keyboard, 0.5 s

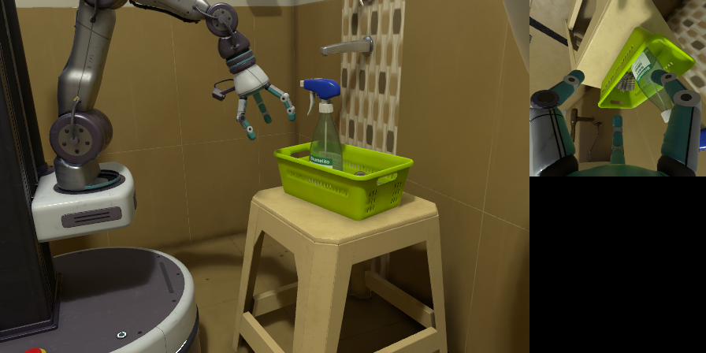R 6 175 932, 39 92 4, 75 -35 57, 90, tips 0 -52 123, 45 26 123, -45 26 123. Camera 785, -1 30 95, 100 3 0

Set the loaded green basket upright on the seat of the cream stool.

esc
